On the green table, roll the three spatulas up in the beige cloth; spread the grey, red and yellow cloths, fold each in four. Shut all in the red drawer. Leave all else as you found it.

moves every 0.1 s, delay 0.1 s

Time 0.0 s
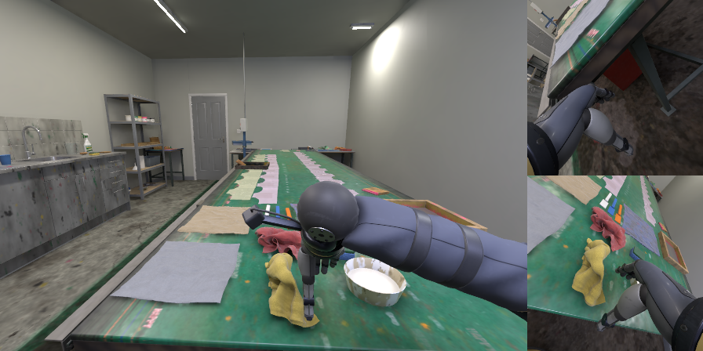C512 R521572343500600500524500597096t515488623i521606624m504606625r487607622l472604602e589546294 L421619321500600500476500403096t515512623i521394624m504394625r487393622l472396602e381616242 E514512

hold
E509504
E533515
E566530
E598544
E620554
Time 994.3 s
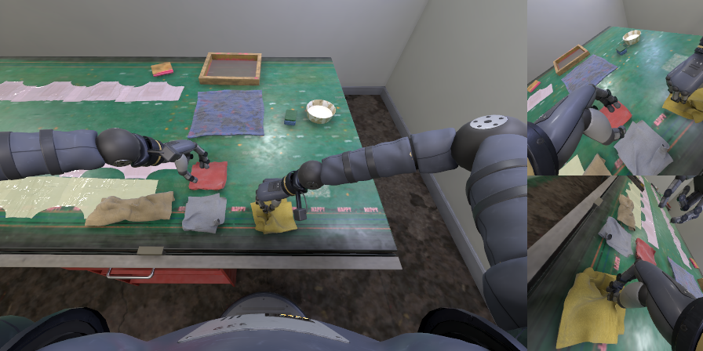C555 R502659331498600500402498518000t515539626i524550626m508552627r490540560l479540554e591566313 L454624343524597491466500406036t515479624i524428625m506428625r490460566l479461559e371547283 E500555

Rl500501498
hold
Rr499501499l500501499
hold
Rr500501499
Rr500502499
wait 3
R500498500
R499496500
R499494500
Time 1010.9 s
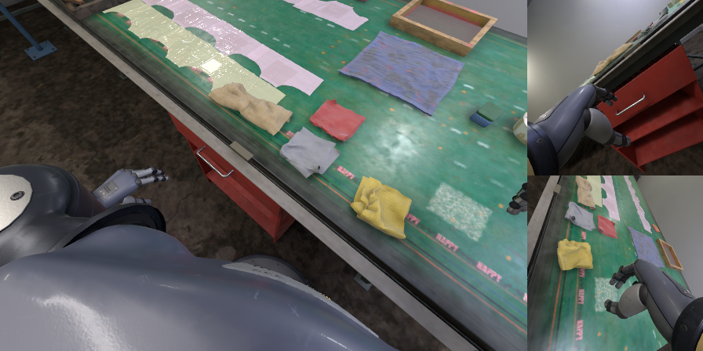C562 R610588278500600500470500595031t515524624i524569626m506570625r490540566l479539559e623558178 L421643317533587536441549436085t515503625i522401626m505406627r488443612l479456593e367546253 E522562

Lr501483498l497469495
Lr500492498l499488494
Lt500491501i500508501m500505500r500501499l499506502
L503502503501500499500t500484501i500515501m500512500r500511500l499512504e499500517
Re500500500 L506505507502500498500t500485501i500514500m500512500r500512500l500512503e498499534
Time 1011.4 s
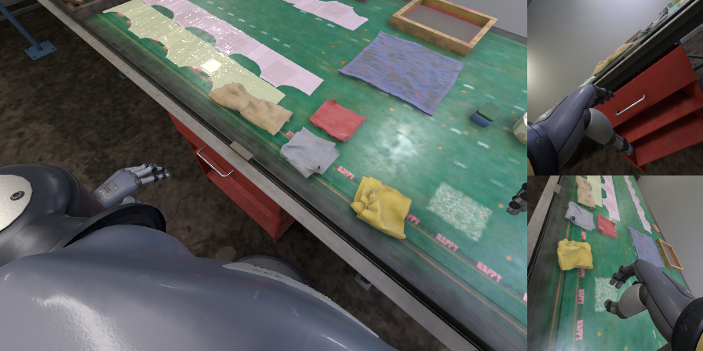C562 R610588278500600500470500595031t515524624i524569626m506570625r490540566l479539559e624559179 L421643318533587537441550436093t515506624i521400625m504397625r488398622l473406607e366545256 E522562

L509508510502500498500t500488500i500511500m500512500r500511500l500511500e499500548
L510510512502500498500t500488500i500512500m500512500r500511500e502504552
L512512512503500498500t500487500i500513500m500512500r500512500l499504498e505510549
L512511512503500498500t500489500i500512500m500512500r500512500l499501499e507513543
L512511512503500498500t500490500m500512500r500512500l500505500
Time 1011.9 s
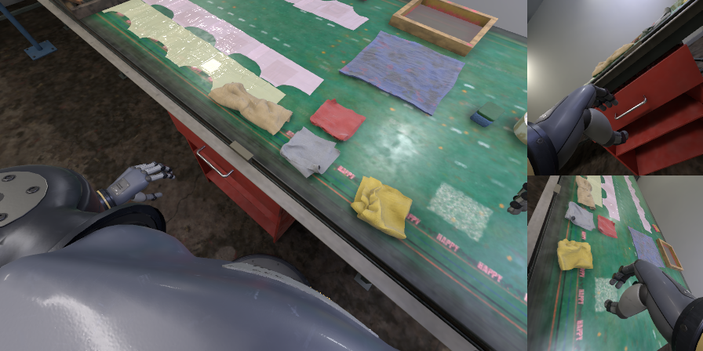C562 R610588277500600500470500595031t515524624i524569626m506570625r490540566l479539559e624558178 L426647323537584540443555438054t515487625i521420625m504416625r488417622l473422609e367547278 E522562

L511511513503500498500t500498500i500505500m500510500r500505500l500505500
L511510513502500498500t500497500i500504500m500505500r500505500
L512510513502500498500i500502500m499500500
L512511512503500498500t501491498i500505499m500501499e512516524
L512511512503500498500t500497500i500502500m500502500e511518518
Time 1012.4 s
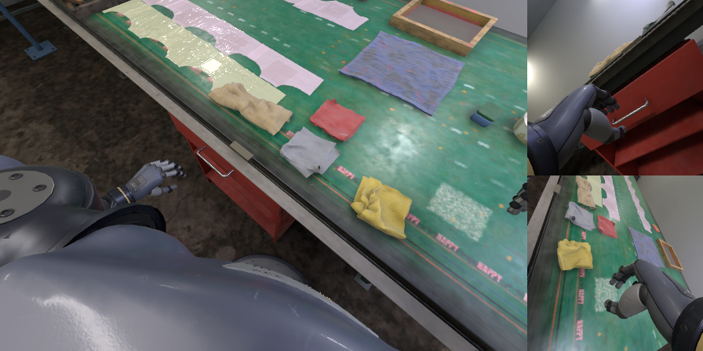C562 R610588278500600500470500595031t515524624i524569626m506570625r490540566l479539559e623558178 L432653330541580544446560441035t515479625i521429625m504428625r488428622l472427609e373556296 E522562

L511511512502500498500t501493498i500504499m500504499e509515514
L511510512502500498500t500503501i500498501m500501501e510517513
L512510513502500498500e509516511
L512511513502499498500i500497500e508516508
L511511512502500498500e508517506
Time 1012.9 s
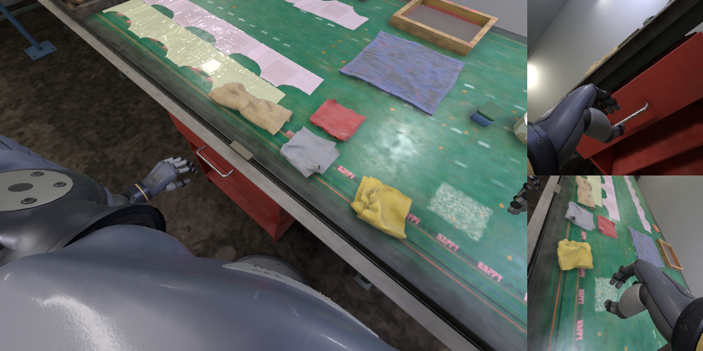C562 R610588278500600500470500595031t515524624i524569626m506570625r490540566l479539559e624558178 L439659337544576547448565444030t515475624i521431626m504430626r488429622l472427609e379564305 E522562

L511511512502500498500e508517505
L511511513502500499500e508516505
L511511512502500499500
L511510512502500498500
L511510512
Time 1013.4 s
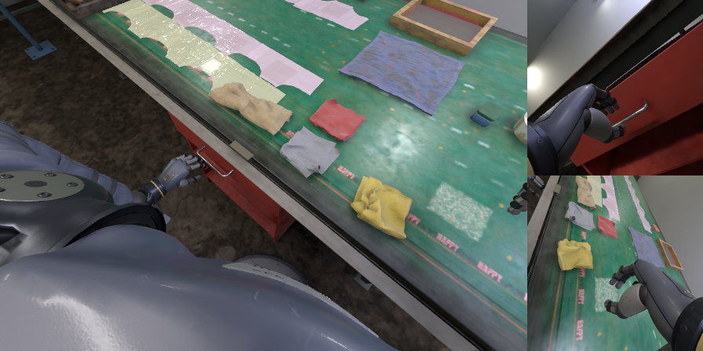C562 R610588278500600500470500595031t515524624i524569626m506570625r490540566l479539559e623558178 L445665344547573550451568447032t515477625i521430625m504430626r488429622l472427609e384574308 E522562

L509509510501500499500
L506506506
L503503503501499500500
hold
hold
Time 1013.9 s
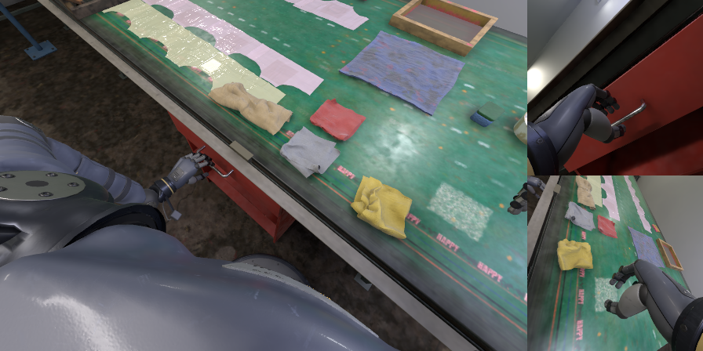C562 R610588278500600500470500595031t515524624i524569626m506570625r490540566l479539559e623558178 L450669349548571552452571448032t515477625i521430625m504430626r488429622l472427609e388579311 E522562

hold
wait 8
L501501501
L502502502
L502504503
L502504503
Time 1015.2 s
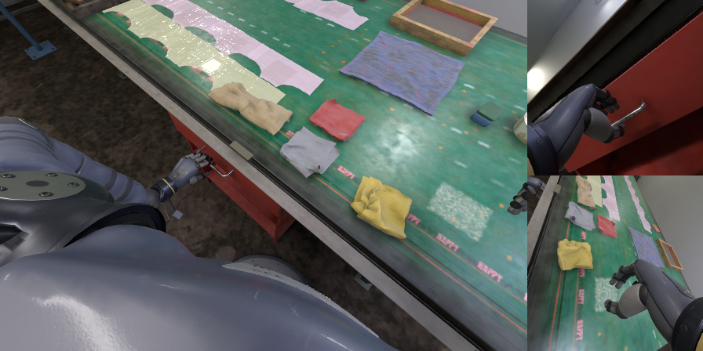C562 R610588278500600500470500595031t515524624i524569626m506570625r490540566l479539559e623558178 L450670350547571552452571448032t515477625i521430625m504430626r488429622l472427609e388580311 E522562

L503504503
L503504503
L502504503500501500500
L502504503
L503504503
